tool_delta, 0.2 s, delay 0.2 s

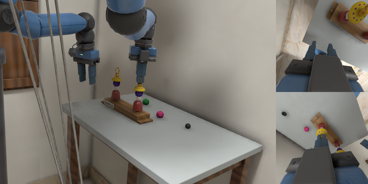R 31 255 1036, 0 100 0, -99 0 -16, 4. L -177 291 1100, 7 99 10, 85 0 -53, 41. Base. Camera 411, 2 28 96, 100 -9 0

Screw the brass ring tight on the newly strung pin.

R500500499500500505532 L500500500 B500500500
